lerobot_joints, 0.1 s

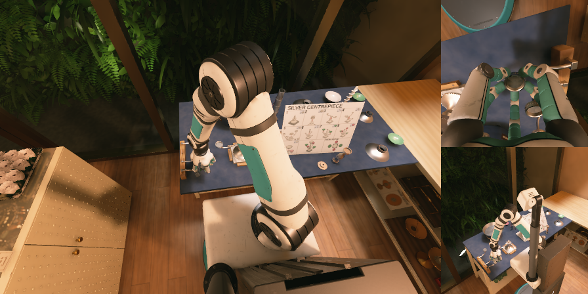R joints -31 33 127 1 20 8, 402 211 90, 0 0 -100, 93 38 0, 34, tips 0 -25 147, 24 -8 147, 15 20 147, -14 20 146, -23 -7 146. Torso joints 745. Base. Camera 10 179 896, 52 -8 -85, -14 -99 0
{"j1.pos": -31.4, "j2.pos": 32.5, "j3.pos": 127.2, "j4.pos": 0.8, "j5.pos": 20.2, "j6.pos": 8.4, "grip.pos": 21, "thumb_x.pos": 0.0, "thumb_y.pos": -25.2, "thumb_z.pos": 146.7, "index_x.pos": 24.3, "index_y.pos": -7.8, "index_z.pos": 146.9, "middle_x.pos": 14.7, "middle_y.pos": 20.5, "middle_z.pos": 147.2, "ring_x.pos": -13.7, "ring_y.pos": 19.8, "ring_z.pos": 146.4, "little_x.pos": -23.5, "little_y.pos": -7.3, "little_z.pos": 146.2, "t1.pos": 744.6, "forward.pos": 0.0, "left.pos": 0.0, "turn_left.pos": 0.0}

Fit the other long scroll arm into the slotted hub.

{"j1.pos": -31.3, "j2.pos": 30.2, "j3.pos": 127.7, "j4.pos": 0.8, "j5.pos": 22.0, "j6.pos": 8.4, "grip.pos": 12, "thumb_x.pos": 0.0, "thumb_y.pos": -13.7, "thumb_z.pos": 141.7, "index_x.pos": 8.3, "index_y.pos": -2.3, "index_z.pos": 139.0, "middle_x.pos": 5.2, "middle_y.pos": 6.0, "middle_z.pos": 138.7, "ring_x.pos": -5.2, "ring_y.pos": 7.3, "ring_z.pos": 139.4, "little_x.pos": -10.5, "little_y.pos": -4.3, "little_z.pos": 140.2, "t1.pos": 744.7, "forward.pos": -0.1, "left.pos": 0.0, "turn_left.pos": 0.0}
